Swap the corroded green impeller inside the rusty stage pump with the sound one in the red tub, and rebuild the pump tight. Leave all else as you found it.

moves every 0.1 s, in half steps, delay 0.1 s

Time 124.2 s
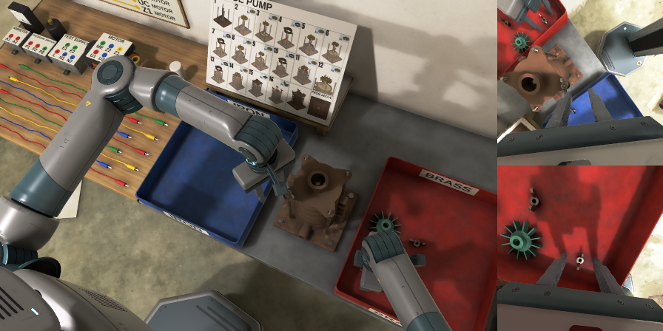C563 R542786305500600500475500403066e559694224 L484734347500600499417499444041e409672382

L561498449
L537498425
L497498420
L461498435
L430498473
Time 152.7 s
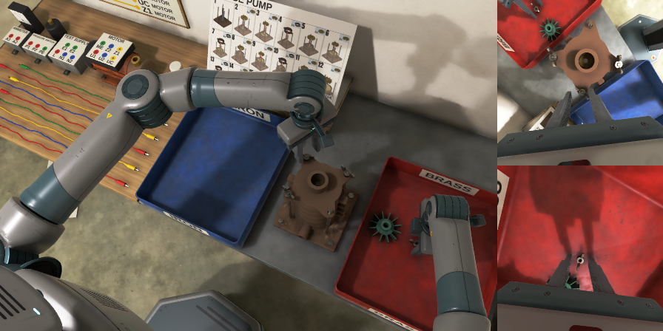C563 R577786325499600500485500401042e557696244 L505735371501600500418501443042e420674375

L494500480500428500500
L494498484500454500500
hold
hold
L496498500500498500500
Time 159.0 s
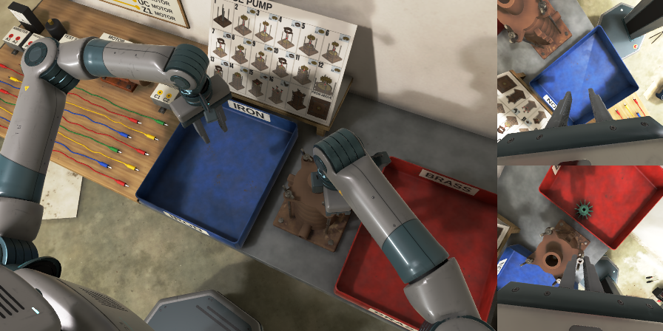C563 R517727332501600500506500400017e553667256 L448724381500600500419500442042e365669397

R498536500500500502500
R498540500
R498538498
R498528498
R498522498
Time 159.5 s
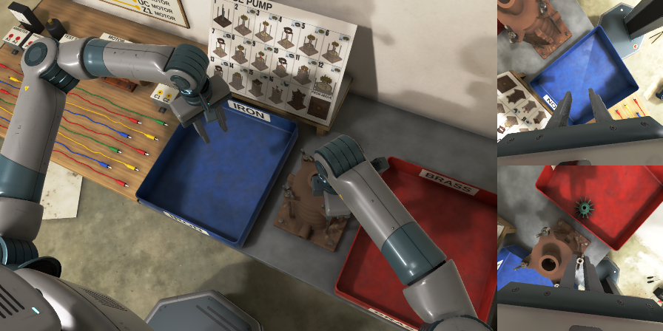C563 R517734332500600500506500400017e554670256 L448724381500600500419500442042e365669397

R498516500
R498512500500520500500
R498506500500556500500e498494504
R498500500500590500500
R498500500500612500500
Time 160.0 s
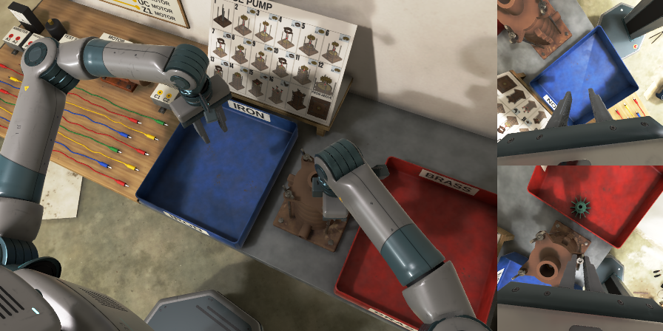C563 R518736332500600500489500401017e554672256 L448724381500600500419500442042e365669397

R498500500500622500500
R498500500500624500500
R498500500500604500500
R498500500500568500500
hold
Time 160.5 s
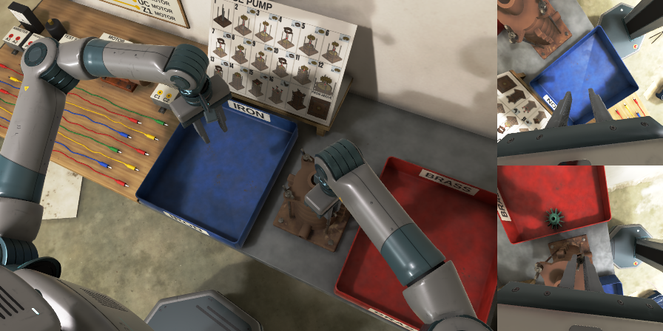C563 R518736333500600500423500437017e554670255 L448724381500600500419500442042e365669397

hold
hold
hold
hold
R496500498500500500525
R496498498
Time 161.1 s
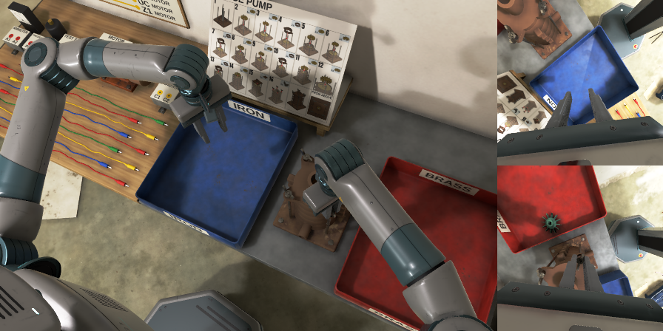C563 R518737333500600500417500444017e554670255 L448724381500600500419500442042e365669397

hold
R498492500
R498484498
R500476494
R504478468
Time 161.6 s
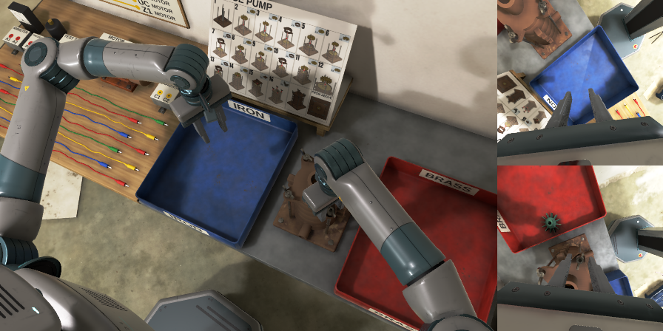C563 R517736333500600500417500444042e554670255 L448724381500600500419500442042e365669397

R505486442e511488452
R487494430e511492452
R461498437
R434498473
R422498511
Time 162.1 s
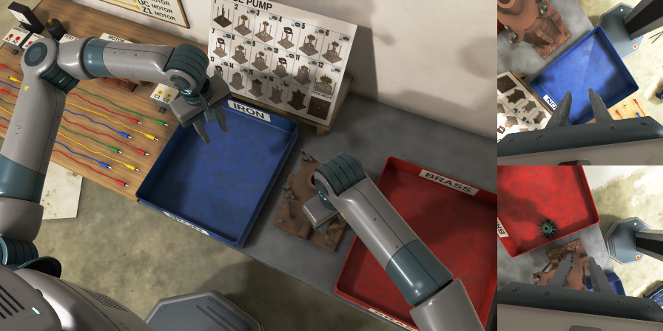C563 R516734324500600501417500444042e556668248 L448724381500600500419500442042e365669397

R433498551
R457498575
R497498576
R533498560
R562500523
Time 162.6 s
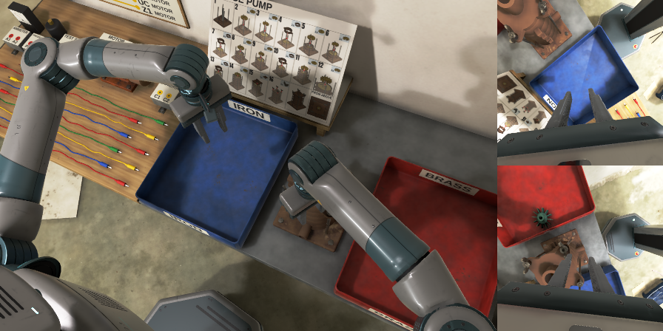C563 R506734332500600500417500444041e552667260 L448724381500600500419500442042e365669397

R574500487
R563500449e521504434
R539500423
R499498418
R463498433
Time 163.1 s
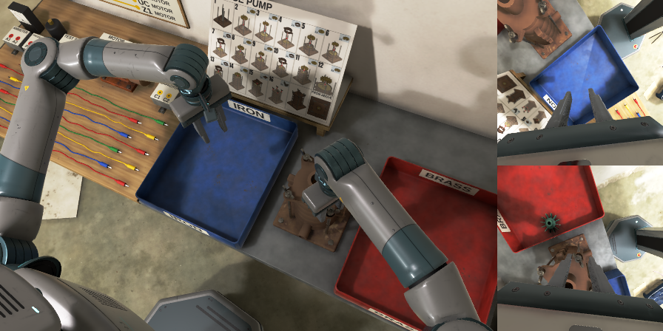C563 R518734330499600500417499444042e555668252 L448724381501600500419500442042e365669397

R434498473
R422498511
R433498551
R457500573
R495500576
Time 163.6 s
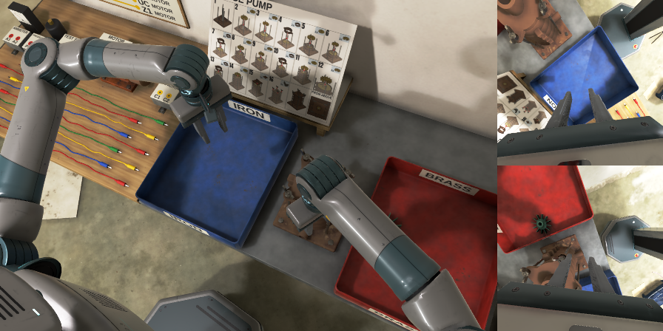C563 R508734325500600500417500444042e554668254 L448724381500600500419500442042e365669397

R533498560e487500536
R562498525
R574498487
R563500447
R539500423
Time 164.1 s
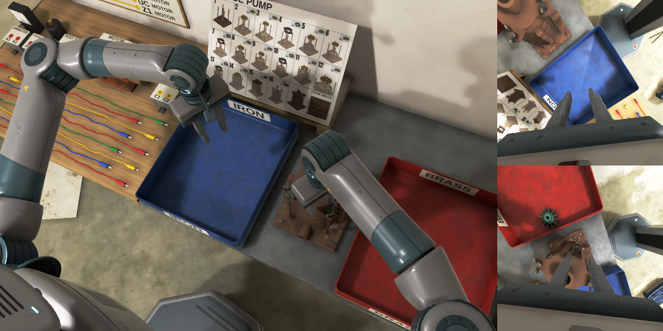C563 R513734335499600500417499444041e553668259 L448724381501600500419500442042e365669397

R499500420500500498500
R463498435
R432498471
R422498511e483488556
R431498549
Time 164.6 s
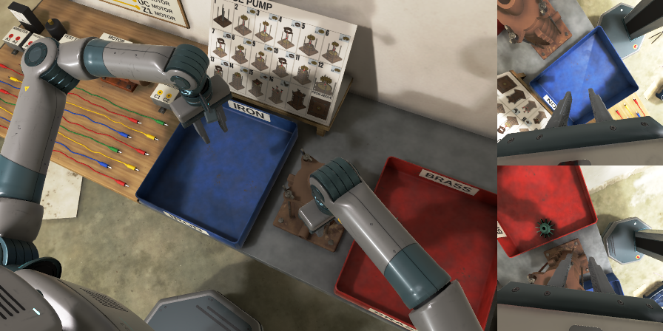C563 R514734322500600501417501444042e556669248 L448724381500600500419500442042e365669397

R457498575
R495498576
R533498562
R562498523
R574500487
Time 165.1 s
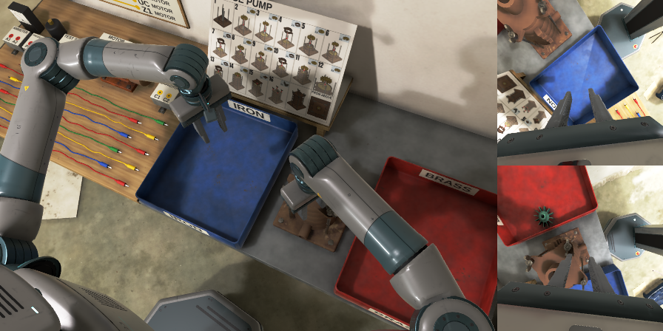C563 R508734334500600499417499445041e552667261 L448724381501600500419500442042e365669397

R563500447
R539500423
R499500420e517502438
R463498435e508496466
R434498471e496490512
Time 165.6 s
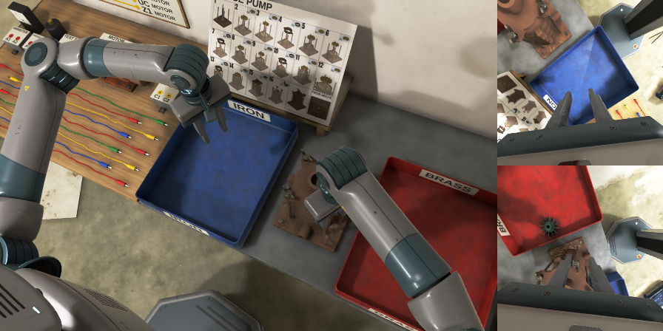C563 R517734325500600501417500444042e556669248 L448724381500600500419500442042e365669397

R422498511e485488552
R431498549
R457498573
R497498576
R533498562
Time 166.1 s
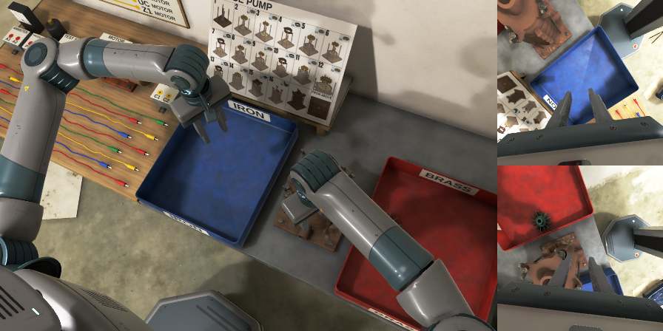C563 R506734328500600500417500444042e553667257 L448724381500600500419500442042e365669397

R558500521
R566500485
R553500461
R533500460502492500500
R514500482500458500500
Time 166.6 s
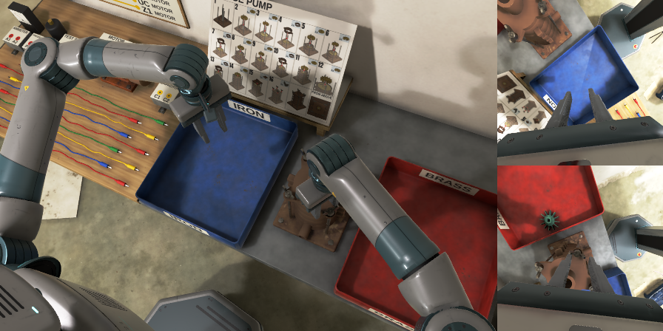C563 R515735333500600500417500444042e553669257 L448724381501600500419500442042e365669397

R506500506500424500500e498506510
R502500516500428498500
R500498512500452498500
hold
hold
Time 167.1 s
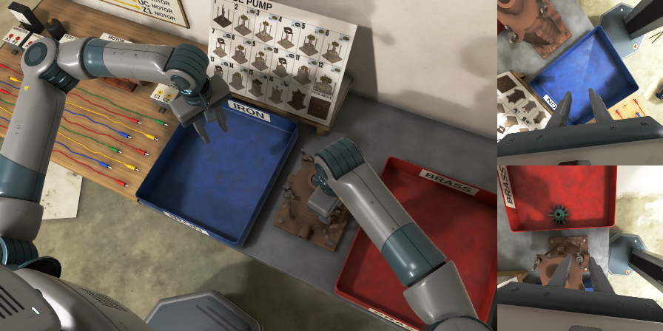C563 R518735332500600500441500419042e554670255 L448724381500600500419500442042e365669397

hold
hold
R498498500500500500460
R498496500500500500460
R498498500500500500473
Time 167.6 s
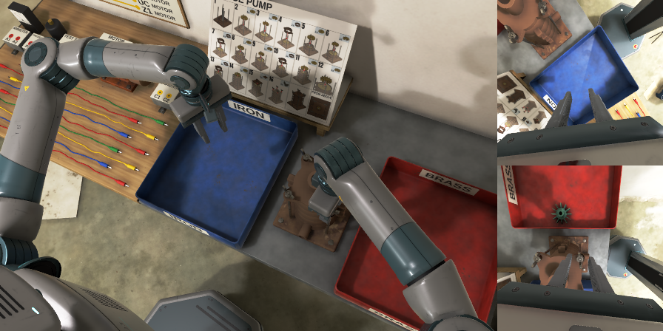C563 R518735332500600500444500417027e554669255 L448724381500600500419500442042e365669397

R498498498500508500500
R498498498500540500500
R498498498500570500500
R498498500500568500500
hold
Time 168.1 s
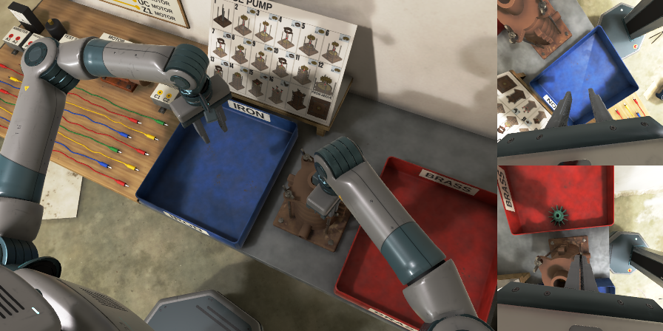C563 R518735332500600500432500427004e554669256 L448724381500600500419500442042e365669397

hold
hold
hold
hold
R498498498500504500538
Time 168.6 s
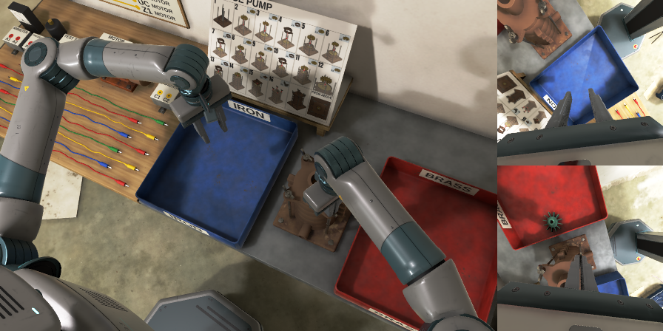C563 R518735332500600500420500440004e554669256 L448724381500600500419500442042e365669397

R498496498
hold
R498492498
R496482498
R500466498
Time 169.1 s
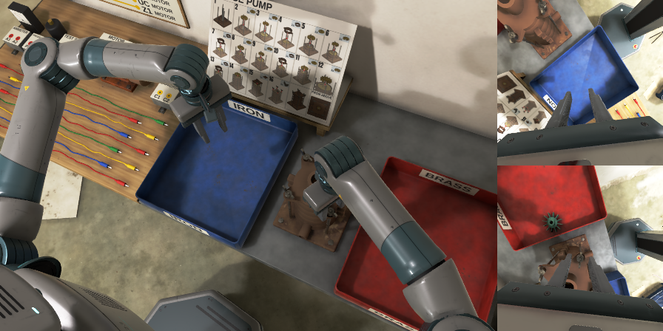C563 R518734332500600500419500441042e554669256 L448724381500600500419500442042e365669397

R516444496
R540426491e500466478
R580428485e505468462
R614442478
R640464472
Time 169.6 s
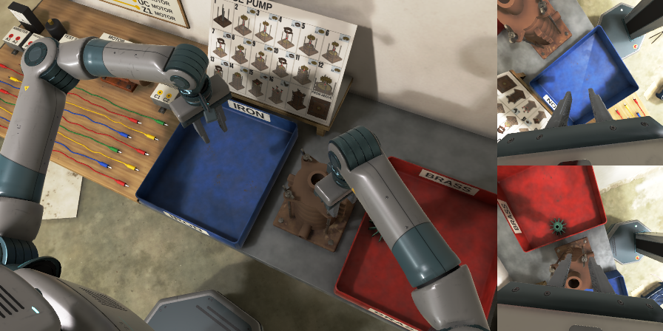C563 R525723331500600500419500441042e554664252 L448724381501600500419500442042e365669397

R652480470
R656490468
R656496468
R650500470
R638506472
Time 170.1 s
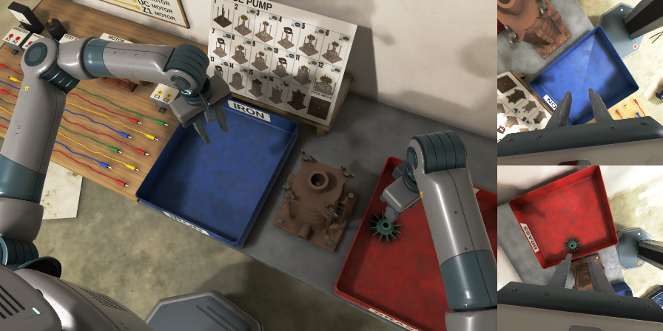C563 R556720326499600500419499441042e556665242 L448724381501600500419500442042e365669397

R610516478
R578524483
R544520491
hold
R504504498
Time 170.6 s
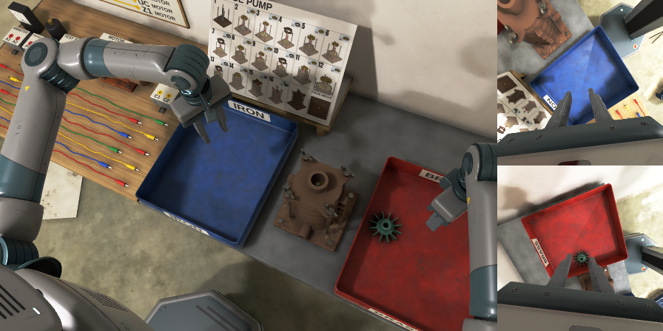C563 R575723322499600500419499441042e557668240 L448724381500600500419500442042e365669397

hold
hold
hold
hold
hold
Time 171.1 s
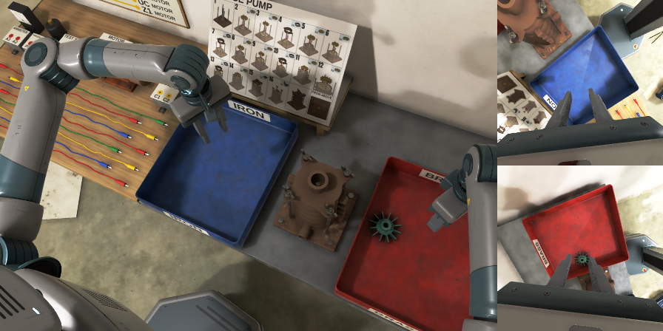C563 R575724322500600500419500441042e557669240 L448724381500600500419500442042e365669397

hold
hold
hold
hold
hold
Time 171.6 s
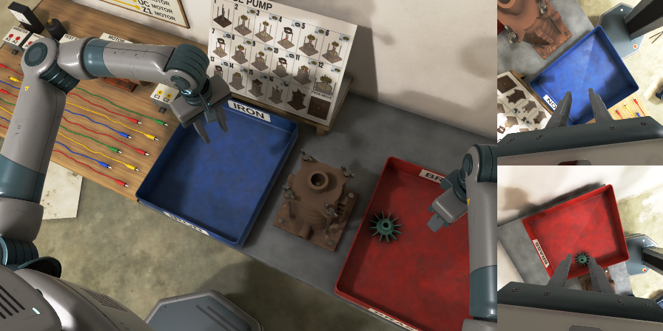C563 R575724322500600500419500441042e557669240 L448724381500600500419500442042e365669397

done
